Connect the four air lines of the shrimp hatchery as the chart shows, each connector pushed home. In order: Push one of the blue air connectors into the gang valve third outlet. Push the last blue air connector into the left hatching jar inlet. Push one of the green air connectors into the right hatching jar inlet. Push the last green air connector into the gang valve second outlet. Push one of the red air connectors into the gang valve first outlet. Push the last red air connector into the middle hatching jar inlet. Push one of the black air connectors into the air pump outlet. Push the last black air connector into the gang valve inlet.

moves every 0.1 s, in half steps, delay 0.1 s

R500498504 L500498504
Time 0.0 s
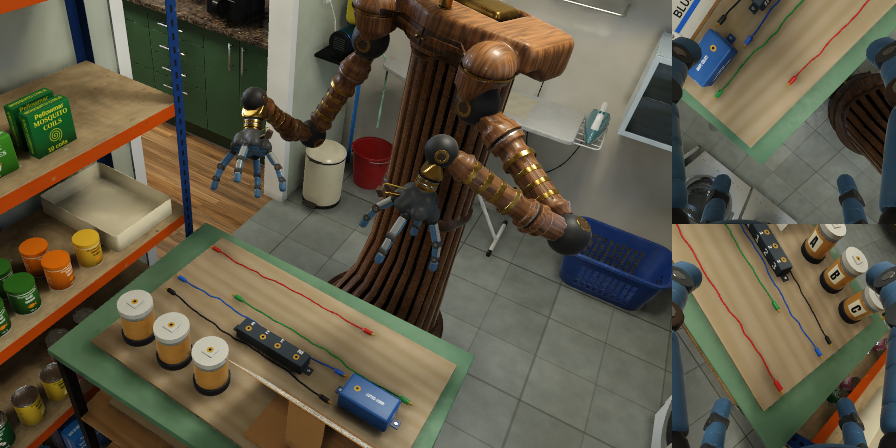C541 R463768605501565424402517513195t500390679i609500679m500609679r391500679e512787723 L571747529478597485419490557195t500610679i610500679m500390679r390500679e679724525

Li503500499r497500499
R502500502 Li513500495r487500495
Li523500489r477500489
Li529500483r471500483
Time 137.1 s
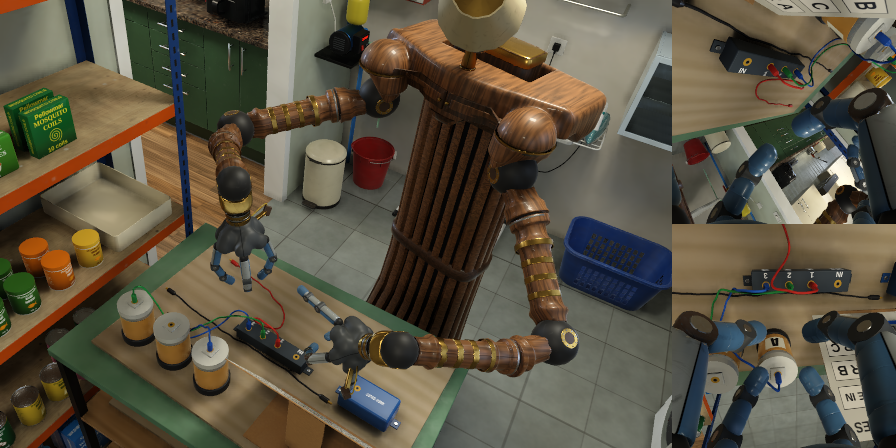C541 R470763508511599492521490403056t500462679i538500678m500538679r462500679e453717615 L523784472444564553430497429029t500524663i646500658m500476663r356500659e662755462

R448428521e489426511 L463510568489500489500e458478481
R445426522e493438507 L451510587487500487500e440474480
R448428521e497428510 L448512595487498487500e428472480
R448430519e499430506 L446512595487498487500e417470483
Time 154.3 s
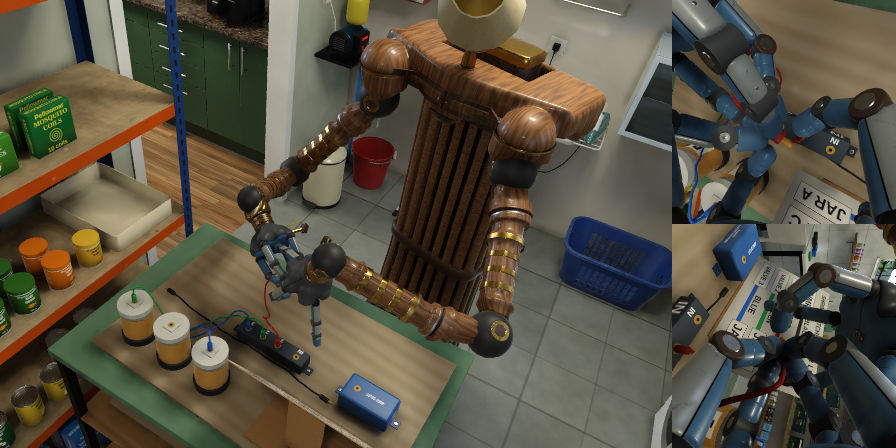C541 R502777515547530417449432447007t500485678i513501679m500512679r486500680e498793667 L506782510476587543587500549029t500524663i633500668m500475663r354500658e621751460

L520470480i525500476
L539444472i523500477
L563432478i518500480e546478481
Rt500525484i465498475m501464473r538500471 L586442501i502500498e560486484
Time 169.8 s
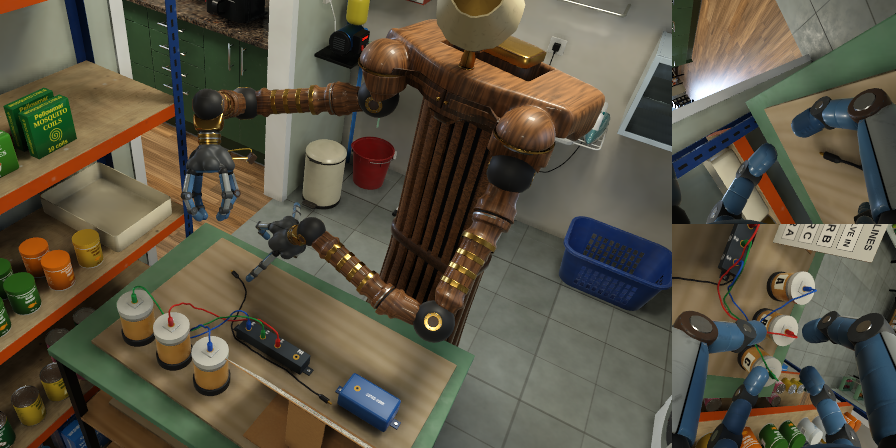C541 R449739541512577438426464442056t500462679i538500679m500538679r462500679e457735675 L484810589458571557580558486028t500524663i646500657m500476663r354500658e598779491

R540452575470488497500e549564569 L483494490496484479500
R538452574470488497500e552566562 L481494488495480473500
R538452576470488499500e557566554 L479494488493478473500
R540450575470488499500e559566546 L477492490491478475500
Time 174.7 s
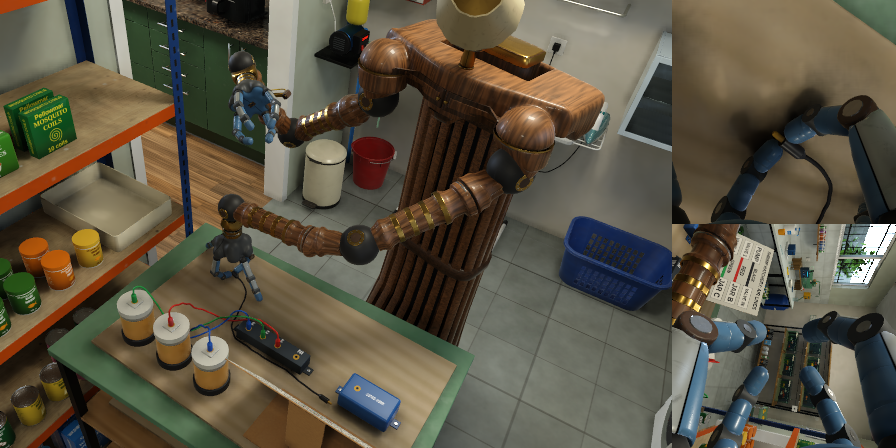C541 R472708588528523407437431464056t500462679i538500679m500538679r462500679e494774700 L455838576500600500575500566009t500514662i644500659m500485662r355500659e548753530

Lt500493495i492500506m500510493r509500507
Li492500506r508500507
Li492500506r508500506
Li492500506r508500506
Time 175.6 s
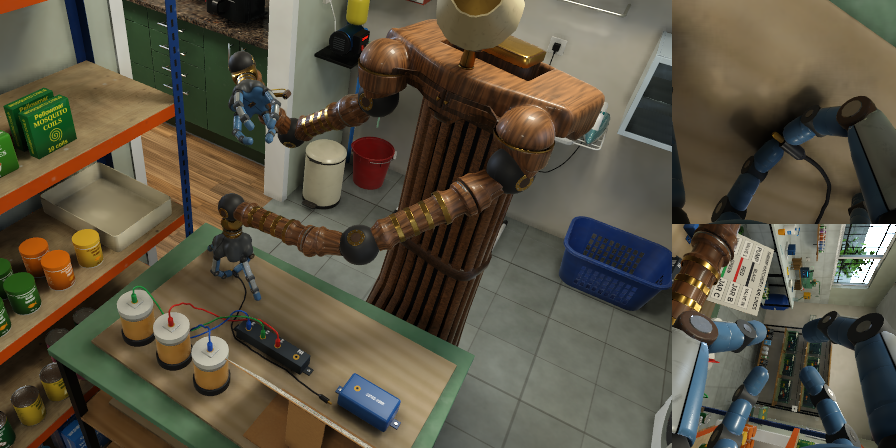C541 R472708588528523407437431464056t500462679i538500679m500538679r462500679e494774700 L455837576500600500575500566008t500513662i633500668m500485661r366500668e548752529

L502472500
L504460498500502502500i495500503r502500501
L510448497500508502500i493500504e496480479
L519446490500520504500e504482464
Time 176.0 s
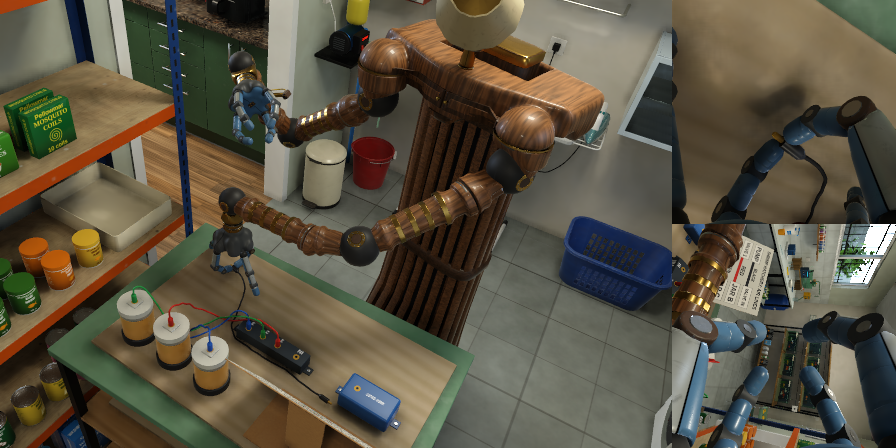C541 R472707588528523407437431464056t500462679i538500679m500538679r462500679e494774700 L455829576499600500577501564008t500513662i625500673m500485661r371500671e548750525

L530454485499536508500m500509494r503500502e515492449
L536460480497546510500i497500501r505500503
L539462478497550512500
L538464480495550512500i498500501r502500501
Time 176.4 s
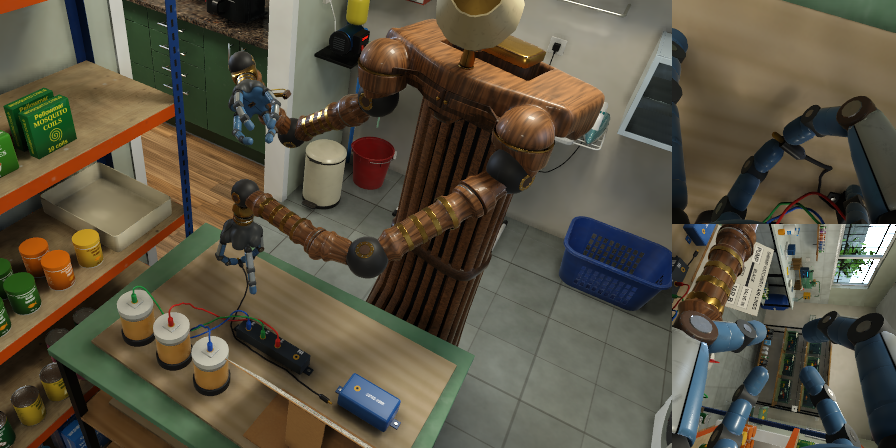C541 R473707588528523407437431464056t500462679i538500679m500538679r462500679e494774700 L462819572490600500593509535008t500513662i619500676m500485661r375500673e554750511

L538464480493548509500i497500501r501500501e524488446
L538464480493548509500e522480446
L539464478493550509500i497500501r500501500
L538464480491550509500r496500497
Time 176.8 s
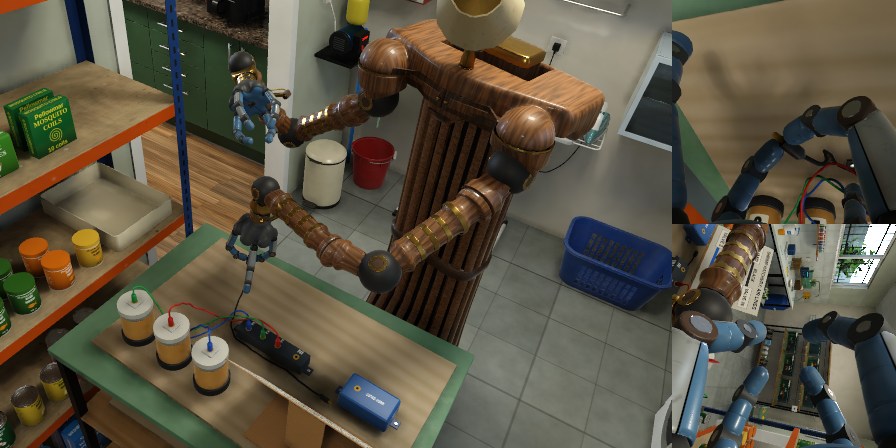C541 R472707588528523407437431464056t500462679i538500679m500538679r462500679e494775700 L470811568481598499598519497008t500513662i616500677m500485661r376500674e561747498

L538462480489548511500
L538462480489548511500r499500499e525472450
L538464480487548511500r504500502e525466450
L539464478487548511500
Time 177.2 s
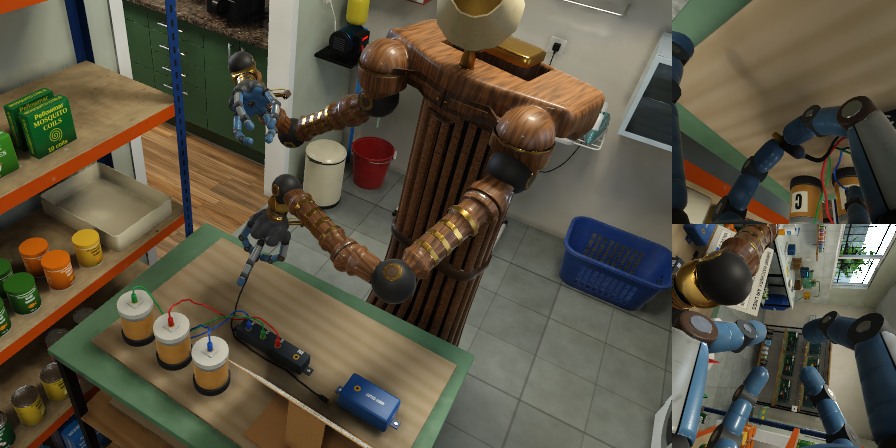C541 R473707588528523407437431464056t500462679i538500679m500538679r462500679e494775700 L477803563471596499588526459008t500513662i616500677m500485661r374500673e567741486

L538464480485548510500r505500502
L538464480483546510500r504500502
L538462480483546510500r504500502e524456460
L534460481483546510500r505500502e524450460
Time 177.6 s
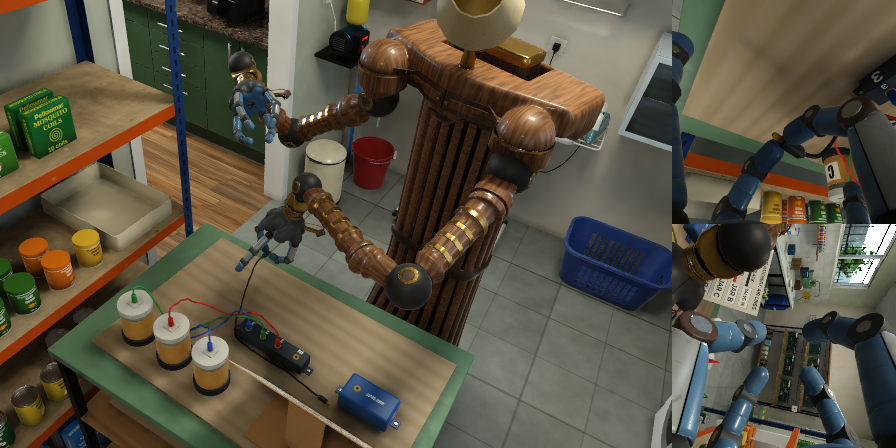C541 R473707588528523407437431464056t500462679i538500679m500538679r462500679e494775700 L485795559463593499564525427008t500513662i616500677m500485661r380500675e574733476

L530454483483546510500
L524448482483546504500
L514436483488548499500
L505430486493548493500
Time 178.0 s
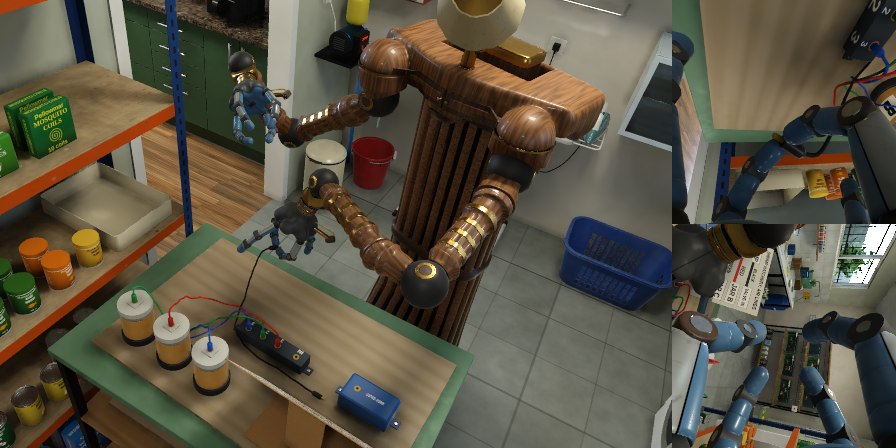C541 R473707588528523407437431464056t500462679i538500679m500538679r462500679e494775700 L490784555459591502532517407008t500513662i616500677m500485661r384500677e579720469

L499428490493550493500e508434483
L495428491494550495500e505436488
L493428491494550495500e503450494
L495428491496550498500e507460493
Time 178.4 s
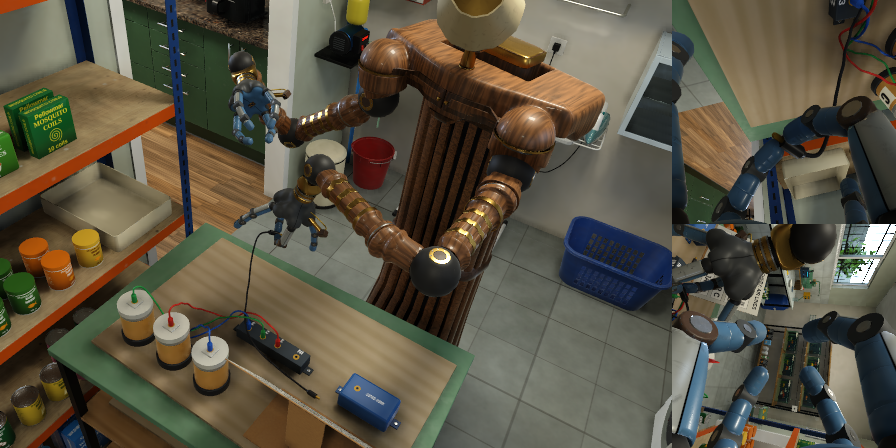C541 R472707588528523407437431464056t500462679i538500679m500538679r462500679e494775700 L489768553466593512494510401008t500513662i616500677m500485661r384500677e581707466

L495428491498552500500
L495428489498552502500
L495428491498550502500
L495428491498550504500
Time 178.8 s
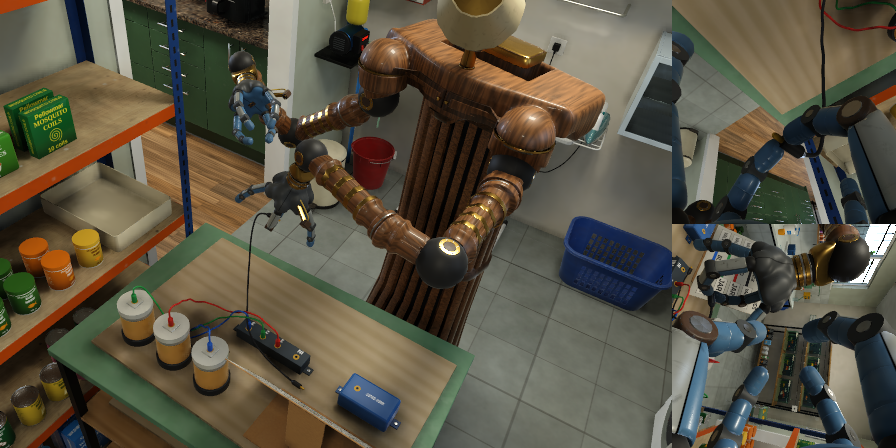C541 R473707588528523407437431464056t500462679i538500679m500538679r462500679e494775700 L487752552472593522456508411008t500513662i616500677m500485661r384500677e582700465

L495430491500552504500e493482505
L495430491500552504500e491482507
Re498494504 L495428491501550506500e489488509
L497430492503550508500e485492510
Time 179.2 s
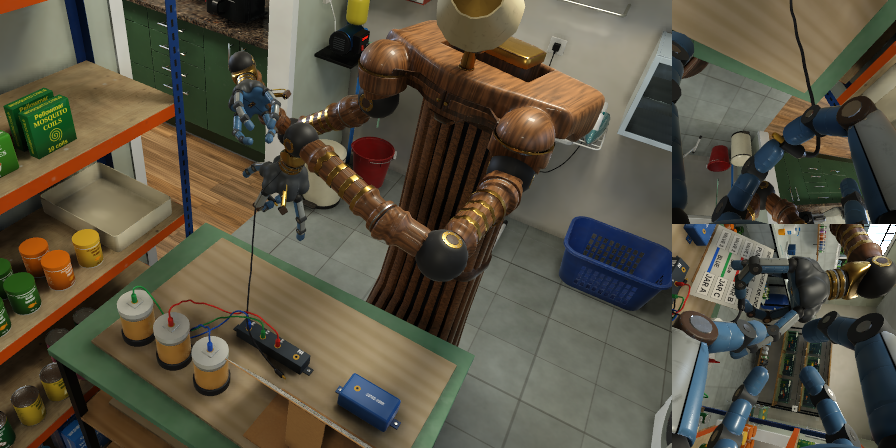C541 R472707588528523407437431464056t500462679i538500679m500538679r462500679e494774701 L486736550480593532424506435008t500513662i616500677m500485661r384500677e581696466

L497432492503550510500e480494514
L497436492503546510500e478494516
L497442494503540508500e482492514
L498460496503528506500
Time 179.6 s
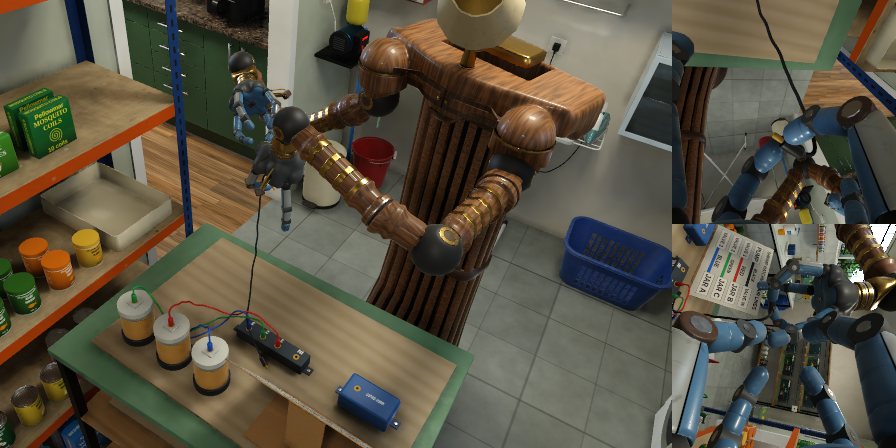C541 R473707588528523407437431464056t500462679i538500679m500538679r462500679e494774701 L485722549486591540406501466008t500513662i616500677m500485661r384500677e578694468

L502484500502512502500
L504494500
hold
hold
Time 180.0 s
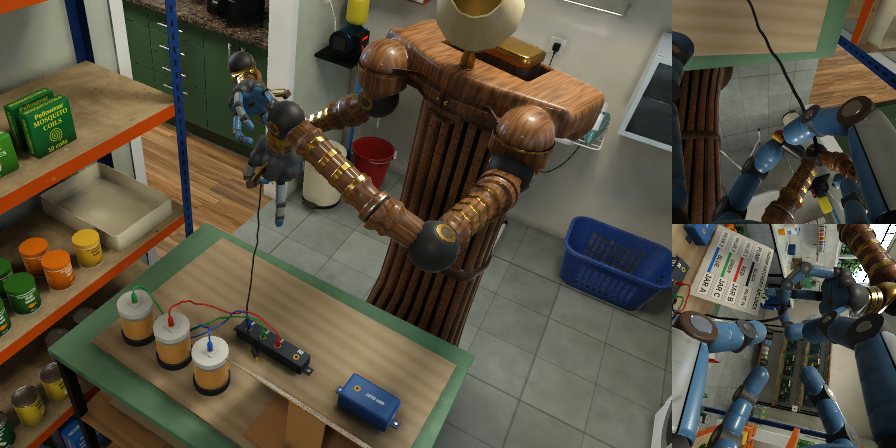C541 R473707588528523407437431464056t500462679i538500679m500538679r462500679e494774701 L484720549488590541404500471008t500513662i616500677m500485661r384500677e577694469

hold
hold
hold
hold
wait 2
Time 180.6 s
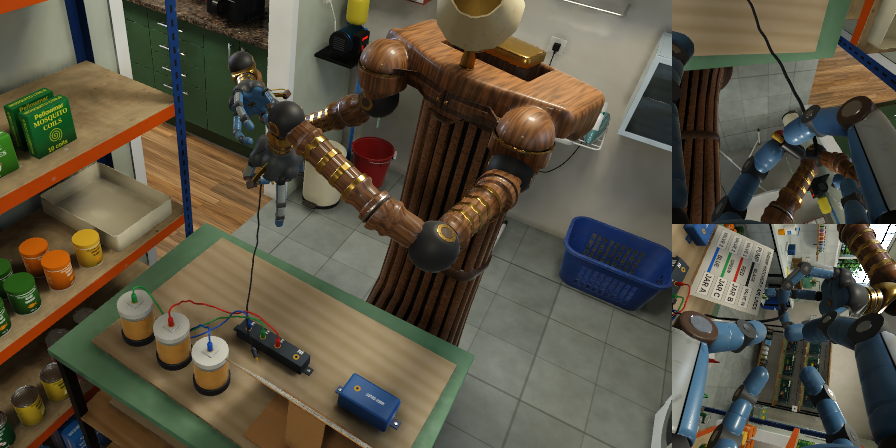C541 R473707588528523407437431464056t500462679i538500679m500538679r462500679e494774701 L484720549488590541404500471008t500513662i616500677m500485661r384500677e577694469

hold
hold
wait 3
R510508477496498500500
R517520450494498497500t500502500i498500500m500497500r503500500
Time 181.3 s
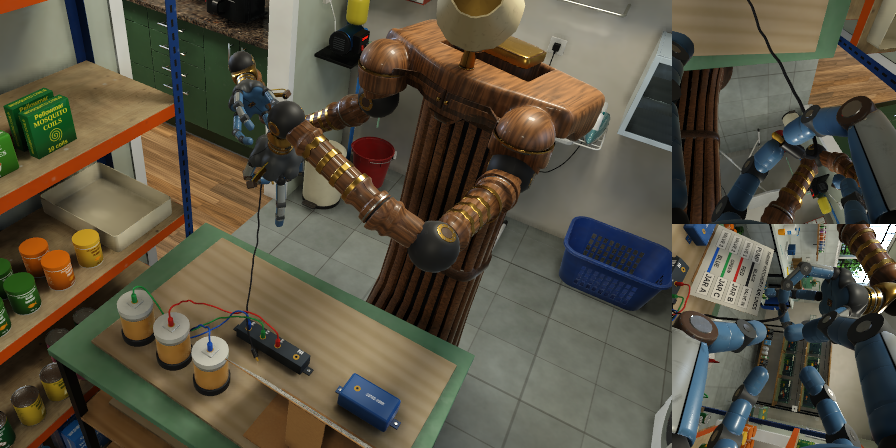C541 R473708588528523407437431464056t500462679i538500679m500538679r462500679e494776699 L484720549488590541404500471008t500513662i616500677m500485661r384500677e577694469

R524522426t500504500i495500500m500495500r505500500
R529520413t500507500i493500500m500492500r507500500
R534516409t500504500i495500500e482510458
R531516417t500504500i495500500m500494500r505500500e484506462
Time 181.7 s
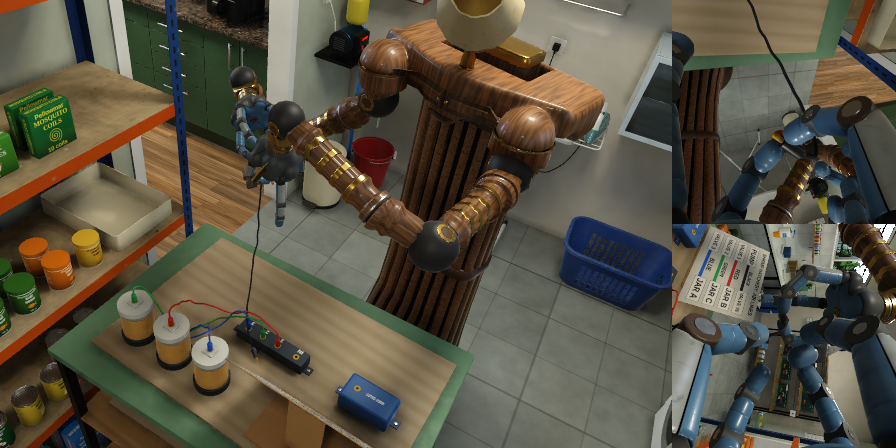C541 R478713570530520407436431465045t500468679i533500679m500532679r467500679e492779690 L484720548488590541404500471008t500513662i616500677m500485661r384500677e577694469

R525512432t500504500i495500500m500496500r505500500e485506466
R520508448t500501500i499500500m500498499r501500499e487504470
R516506463t500507497i490500496m500488495r511500495e490504479
R513504475t500502500i498500500m500497500r503500500e495504487
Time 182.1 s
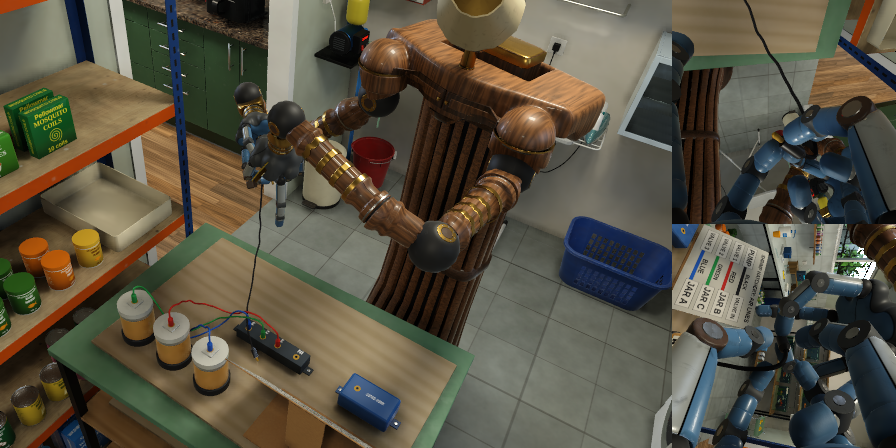C541 R482716556530520407436431465036t500471678i529500679m500527679r472500678e489780683 L484720549488590541404500471008t500513662i616500677m500485661r384500677e577694469

R507502487t500503501i497500501m500497501r502500501e497502494
Rt500501502i499500502m500499502r500500502e498500496
Rt500504501i496500501m500496501r503500501
Rt500505500i495500500m500495500r504500500
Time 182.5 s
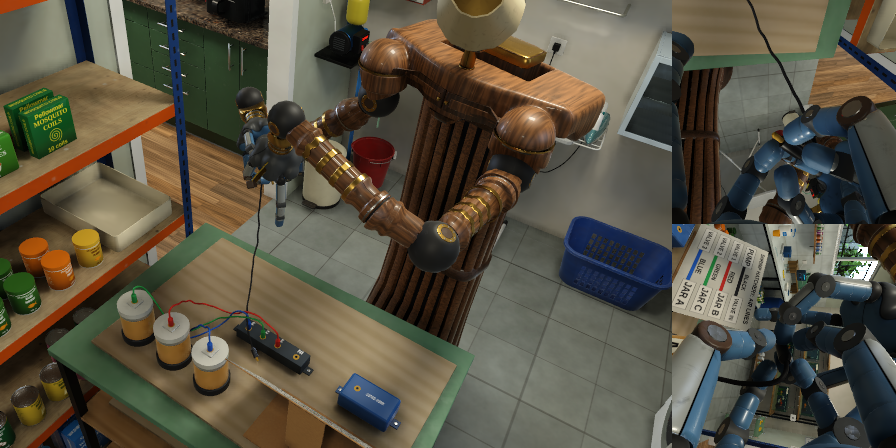C541 R483716553529520407436431465027t500475679i524500679m500522679r476500679e489780683 L484720549488590541404500471008t500513662i616500677m500485661r384500677e577693469

Rt500506500i494500500m500494500r505500500 Lt500493495m501509495r501500500
Rt500506500i494500500m500494500r505500500
Rt500506500i494500500m500494500r505500500
Rt500506499i494500499m500494499r505500499
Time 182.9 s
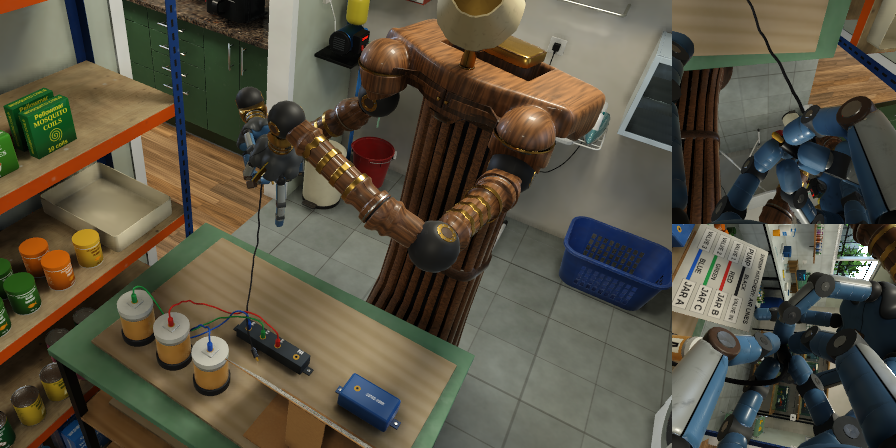C541 R483716554529520406436431465014t500483679i518500680m501516680r481500679e489780683 L484720548488590541404500471008t500513662i616500677m500485662r385500677e577694469

Rt500501499i493500499r506500499
Ri498500499m499498498r506501499
Rr506501499
Rt500506497i490500495m500490495r509501495
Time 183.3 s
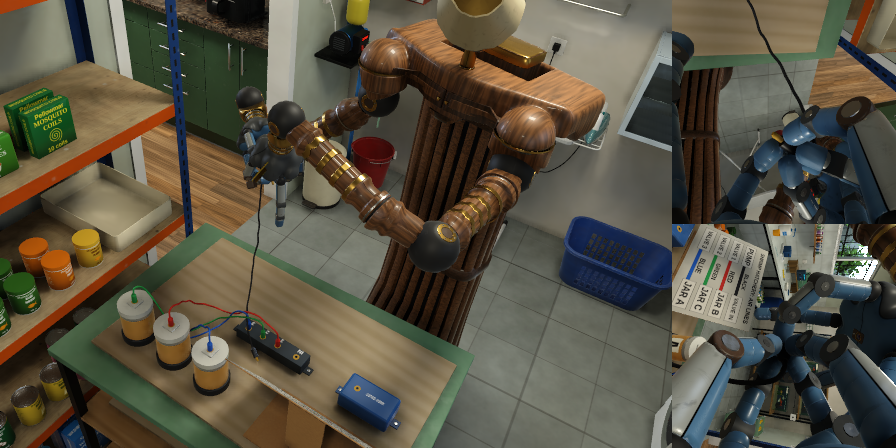C541 R483716554529520406436431465012t500483679i515500680m500515680r484499680e489780683 L484720548488590541404500471008t500512661i616500677m500485662r385500677e577694469

Rt500515492i476500486m500476486r521501486
Rt500520488i469500480m500470480r529501480
Ri471500481m500471481 Lm500510493
Rr528502481 Lt500496497m500507495
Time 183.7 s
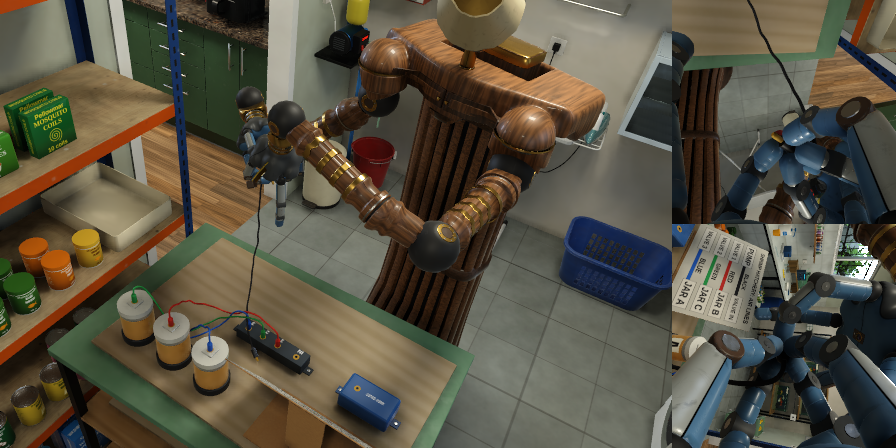C541 R483716554529520406436431465008t500485678i513500679m500513679r485498679e489780683 L484720548488590541404500471008t500512661i616500677m500485662r385500677e577693469

Lt500499499m500502499
Lt500501500m500499500
Lt500502500m500499500
L504500500t500502500m500498500
Lt500503500m500498499
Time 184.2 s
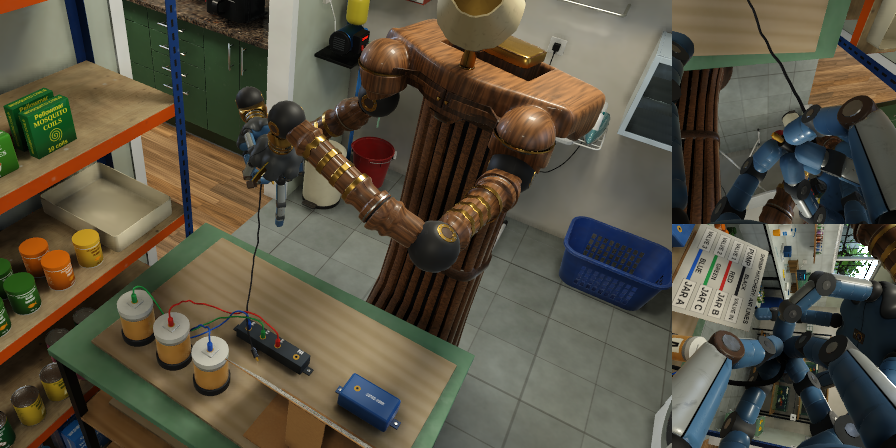C541 R483716554529520406436431465008t500485678i513500679m500512679r485498679e489780683 L484720548488590541404500471011t500514661i616500677m500483663r385500677e577694469

Lt500509501i510500495m500493500r490500495
Lt500511502i517500491r480500489
Lt500511503i517500490
Lt500504501i516500489r489500493
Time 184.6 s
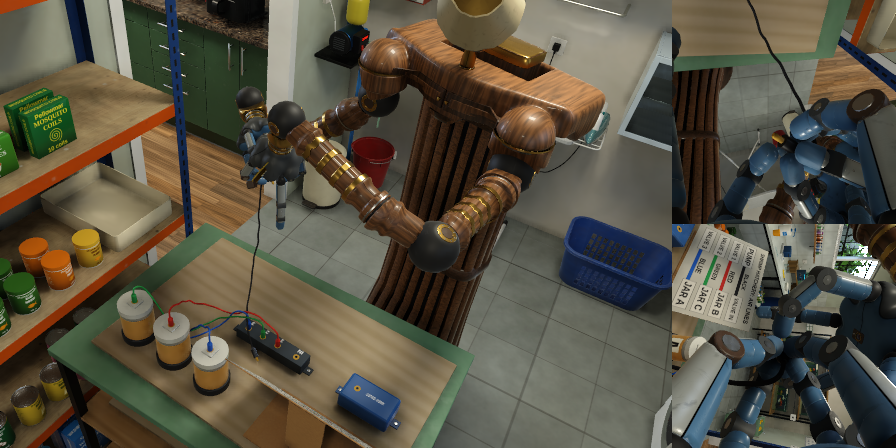C541 R483716554529520406436431465008t500485678i513500679m500512679r485499679e489780683 L484720548488590541404500471029t500525663i631500669m500477663r373500671e577694469

Rt500520487i470499479m500470479r531502478 Lt500499500i514500490r485500490
Rt500523485i466499476m500466476r534502475 Li510500492r483500488
Rt500525483i463499472m500463472r537502471 L504496500t500498500i506500495r482500486
Rr538502471 Lr482500485
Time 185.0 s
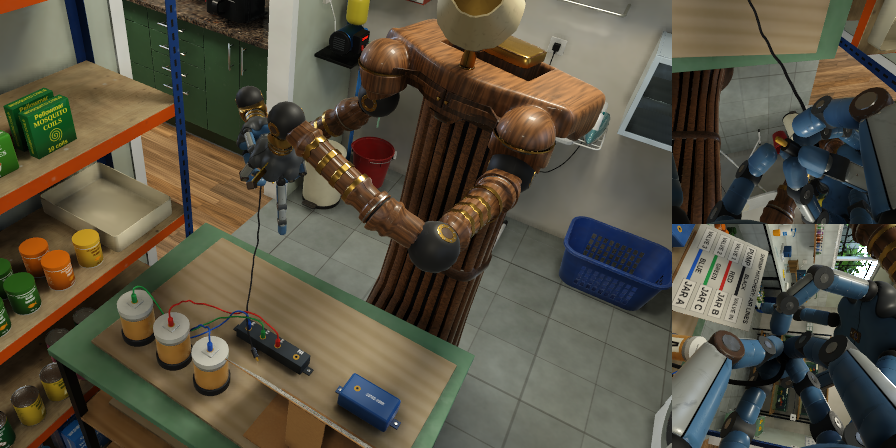C541 R483716554529520407436431465007t500486678i512500679m500512679r486499679e489780683 L485720548488591541404500471028t500524663i644500659m500476663r368500668e577694469

R507500495498500500500 L504492498r480500483
Rt500525483 L507486491r477500481
L508472477r477500479
L500446460r479500480
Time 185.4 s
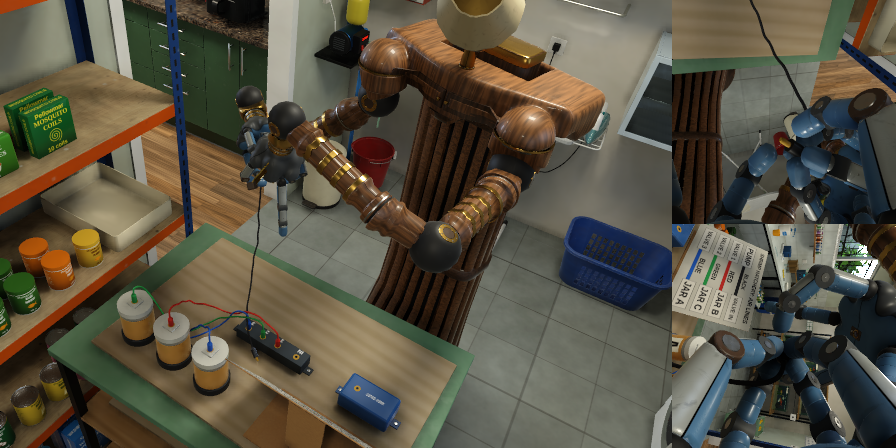C541 R483716554529520406436431465007t500486678i512500679m500512679r486499679e489780683 L485718545488591540404500471028t500524663i646500658m500476663r354501657e578693468

L483428448r485499483e493464509
Rt500522485i467499476m501467476r533502475 L451436447r500500501e475458526
R502498502t500518489i473499482m501473482r528502481 L424452456r509500510e453462545
L407464468e435466564
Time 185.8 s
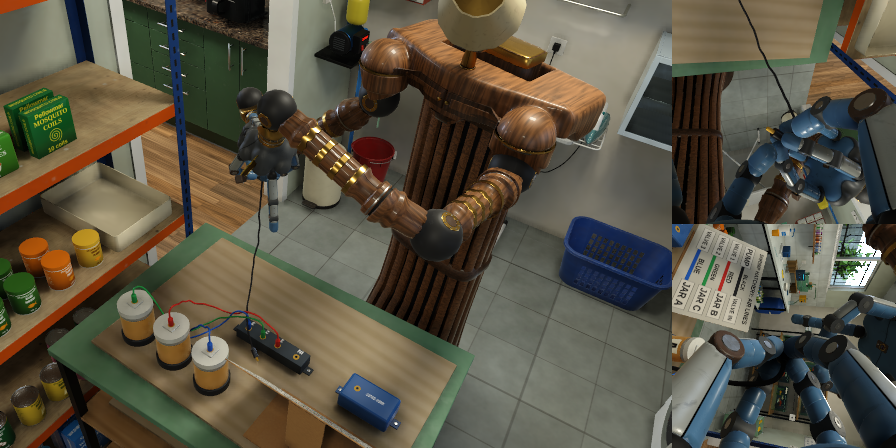C541 R484716553529520406436431466007t500486678i513500679m500512679r486499679e489781682 L475705533488590542404500472028t500524663i646500658m500476663r349500653e573684473

L414474481r504500504e441470564
L454488493r503500502e466484539
hold
L508498497
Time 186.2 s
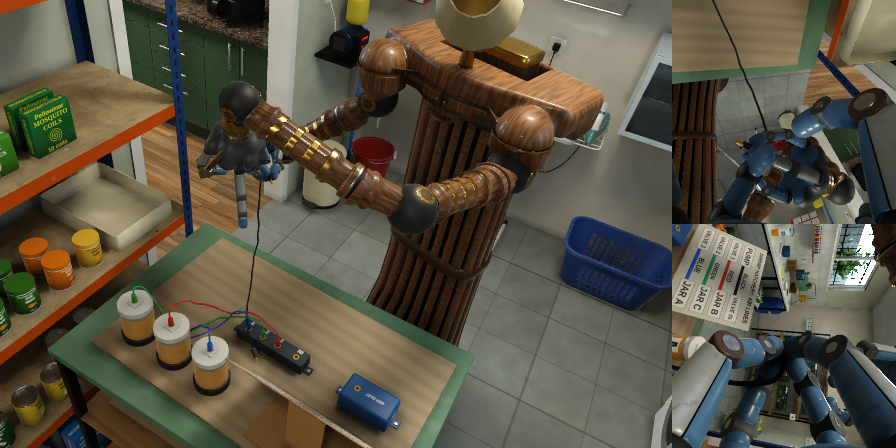C541 R483716554529519406436431466007t500485678i513500679m500512679r486499679e489781682 L462702531489590542404501472028t500524663i646500658m500476663r355500658e565680481

hold
hold
hold
hold
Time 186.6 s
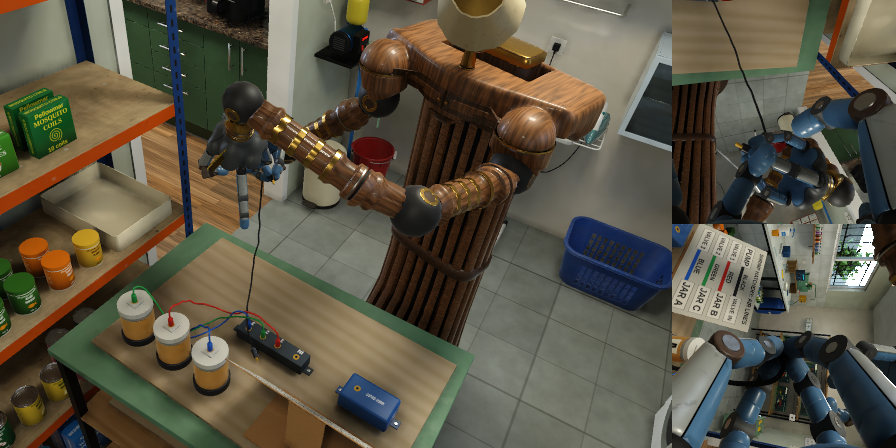C541 R483716553529520406436431466007t500485678i513500679m500512679r486499679e489781682 L463702530488590541404500471028t500524663i646500658m500476663r354500657e565680481

hold
hold
hold
hold
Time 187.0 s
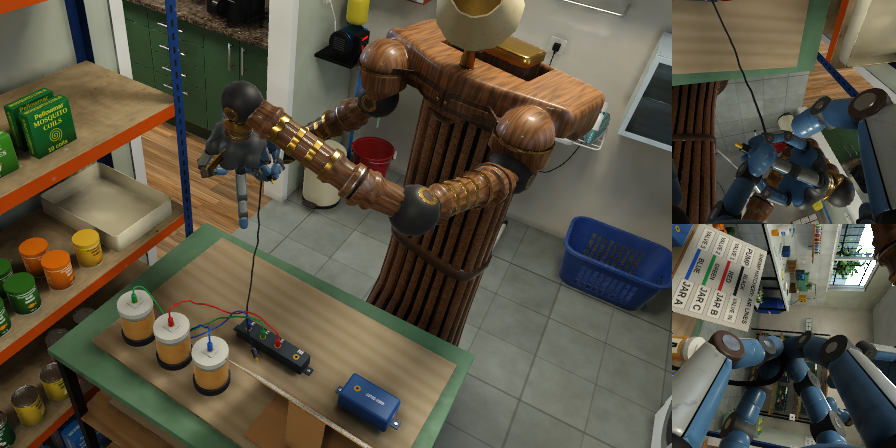C541 R483716553529520406436431466007t500485678i513500679m500512679r486499679e489781682 L463702531488590541404500471028t500524663i646500658m500476663r354500657e565680481

hold
hold
hold
hold
hold
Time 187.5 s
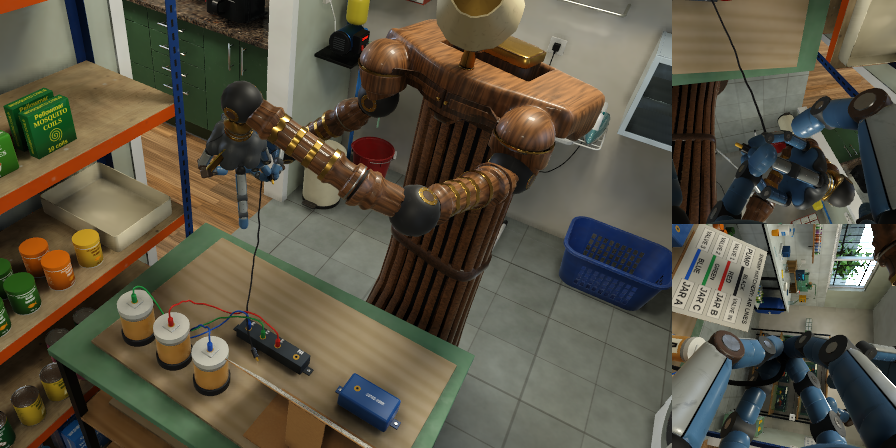C541 R483716553529520406436431466007t500485678i513500679m500512679r486499679e489781682 L463702531488590541404500471028t500524663i646500658m500476663r354500657e565680481

hold
L508500497
L533514475502494504500
L557530452501486508500
Rm501473483r529502480 L573538435503482508500e591548417
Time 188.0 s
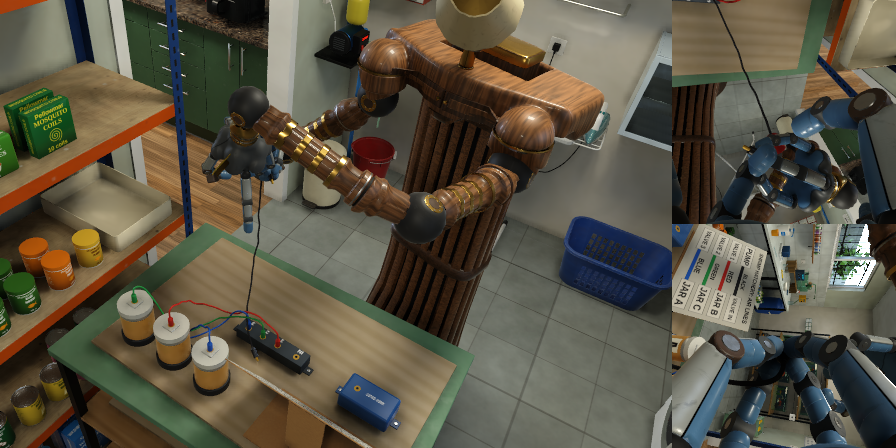C541 R483716554529519406436431466007t500485678i513500679m500512679r486499679e489781682 L468706526483590540406497466028t500524663i646500658m500476663r354500657e573685473

L580540432505482509500e594550423
L579540434505484509500e598554432
R500496500 L577540438505484509500e603558440
R497480494 L575542437507482509500e604560449
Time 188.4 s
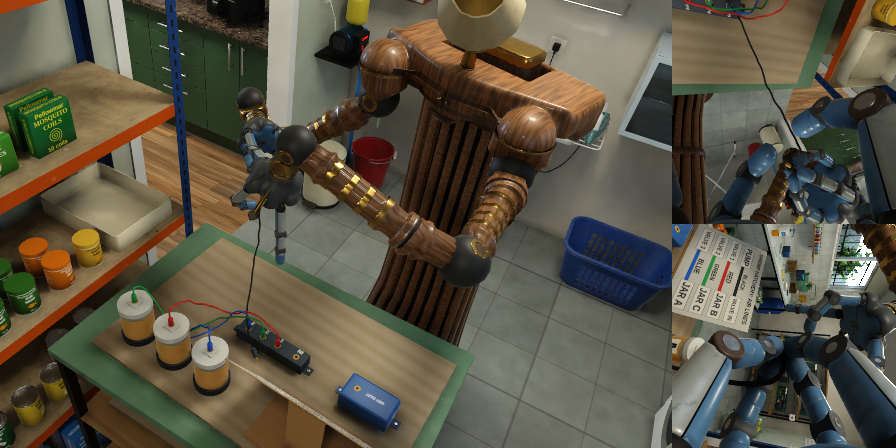C541 R483716553529520406436431466007t500486678i513500679m500513679r486499679e489781682 L485715511470587540412491453028t500524663i646500658m500476663r354500657e597696457

R492458481 L577544436507484507500e603566458
R489442471 L577542434505484507500e606564467
R489436467 L577544434507484509500e607564475
R489436469t500519488i471499480m501471480r531502478 L577542434507484509500e610568483
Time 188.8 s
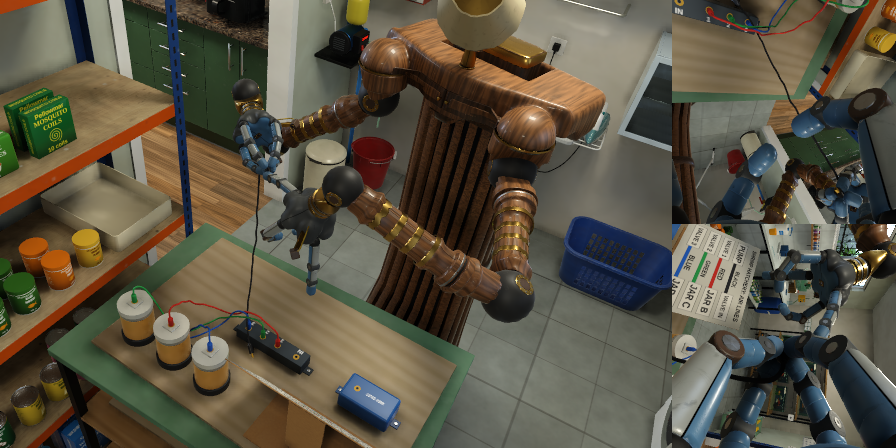C541 R480705547529520407436431465007t500486678i513500679m500513679r486499679e476768680 L501725497459582539420488442028t500524663i646500658m500476663r354500657e623711449

R491440471t500522486i468499477m501468477r534502475 L577542434507484507500e605566493
R493446475t500524484i465499473m501465474r537502471 L577540438507484507500e604564501
R492450477t500525483i463499472m501463472r538502469 L577542438507484509500e601570511
R490450479 L577542438507484509500e599572518
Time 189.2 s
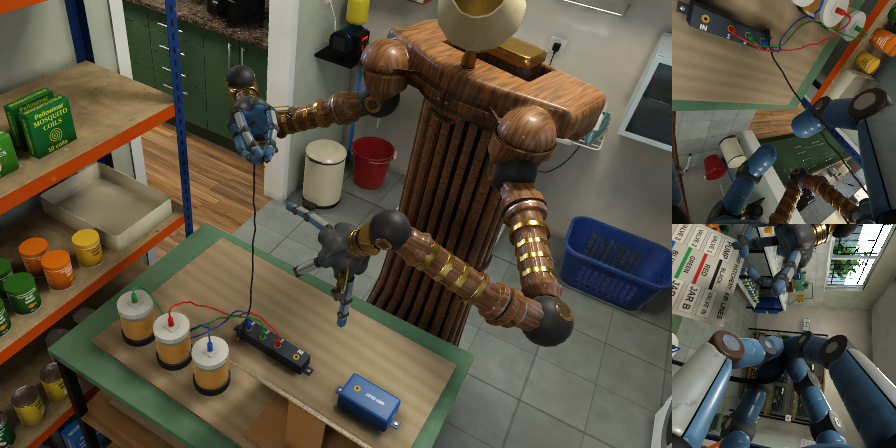C541 R478692541529520407436431465007t500486678i513500679m501512679r486499679e466756675 L518734482448577538429486431028t500524663i646500658m500476663r354500657e648727449

R492450477t500523485i466499475m501466476r535502473 L575542437507484507500e594570526
R492452477t500518489i473499482m501474483r528502480 L575544435507484507500e589568533
R490452477 L575544435509486509500e584566539
R492452477r529502480 L575542437509486509500e578564544
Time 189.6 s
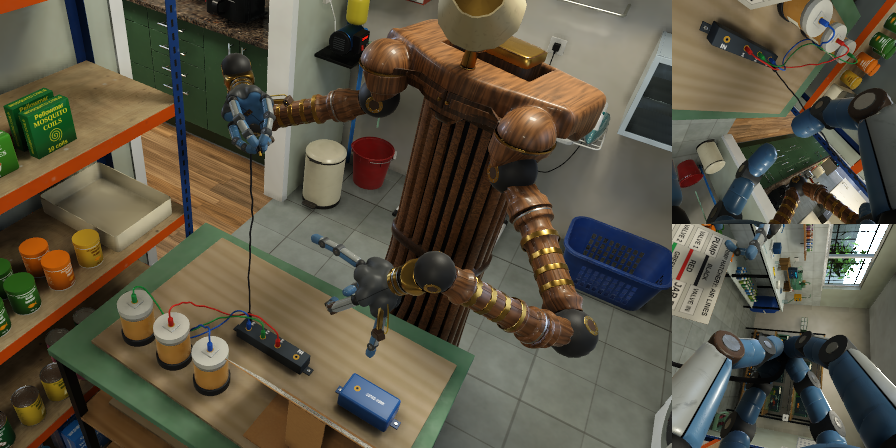C541 R475682535529520407436431465007t500486678i513500679m501512679r486499679e459745670 L534744467438570536439486422028t500524663i646500658m500476663r354500657e669743457

R490450477 L575542437509486509500e569560547
R490450479 L573542439509486509500e563558551
R490452479 L573542439509484507500e555556552
R490452479 L573542437509484507500e547550553
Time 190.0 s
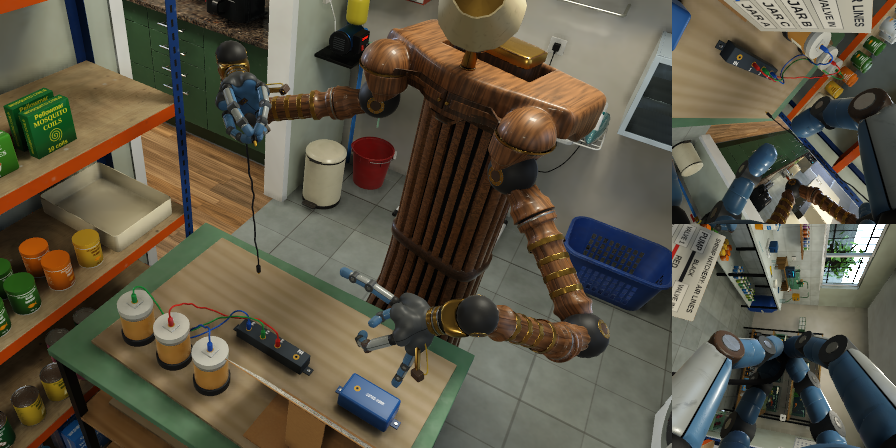C541 R473671530529520407436431465007t500485678i513500679m501512679r486499679e454735665 L551753453429563533450488414028t500524663i646500658m500476663r354500657e685757470

R490452479 L575544437509486509500e541546553
R492452479 L575544437511488509500e535542548
R492458481 L573542439511488509500e526536543
R495474489 L566538443509488507500e520530538
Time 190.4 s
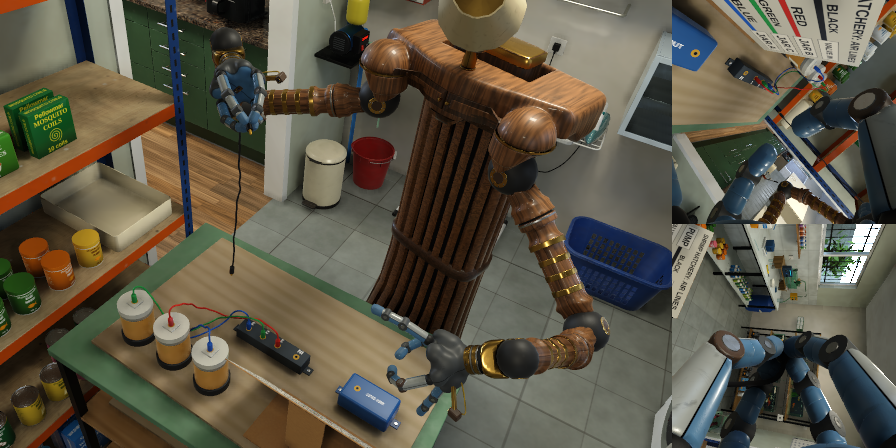C541 R471661524529520407436431465007t500485678i513500679m501512679r486499679e451725659 L567763439421554530460492409028t500524663i646500658m500476663r354500657e693767482

L560534450507488507500e513522530
L535520473
L511504495502498500500
hold
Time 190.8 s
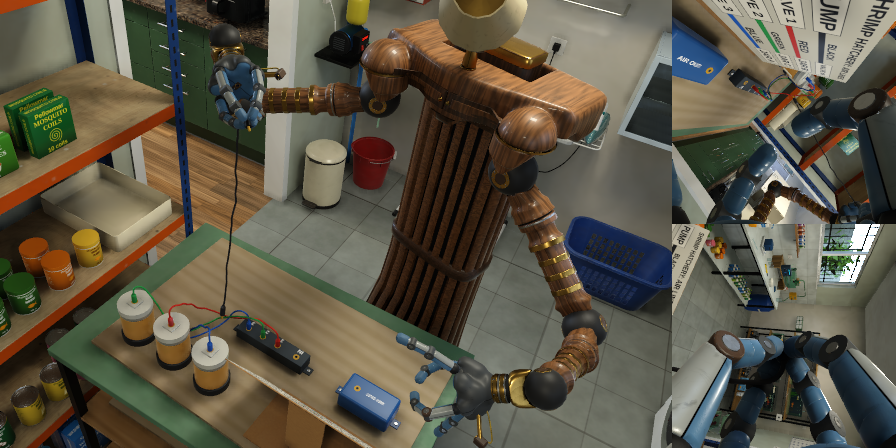C541 R471660524529520406436431466007t500486678i513500679m501512679r486499679e451724659 L575768432418549528465494406028t500524663i646500658m500476663r354500657e695771487

hold
hold
hold
R501498506 L500498504
